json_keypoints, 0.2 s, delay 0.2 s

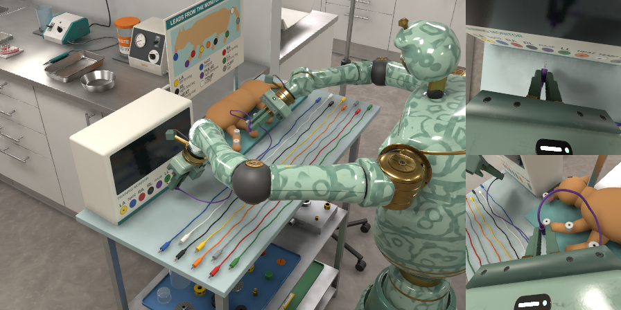R 605 -30 100, 46 68 -57, 83 -56 0, 11. L 653 313 70, 47 16 -87, -8 -97 -23, 11. Base. Camera -141 1184 1003, 46 -67 -58, -83 -55 -2
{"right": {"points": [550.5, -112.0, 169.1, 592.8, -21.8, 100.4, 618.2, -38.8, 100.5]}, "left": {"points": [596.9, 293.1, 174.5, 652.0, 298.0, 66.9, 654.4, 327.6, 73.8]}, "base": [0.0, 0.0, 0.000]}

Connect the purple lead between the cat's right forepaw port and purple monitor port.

{"right": {"points": [570.7, -90.3, 160.4, 617.1, -2.5, 92.3, 633.7, -13.7, 92.2]}, "left": {"points": [609.9, 295.1, 163.5, 665.5, 305.0, 57.1, 667.0, 324.5, 61.7]}, "base": [-0.1, 0.0, 0.000]}
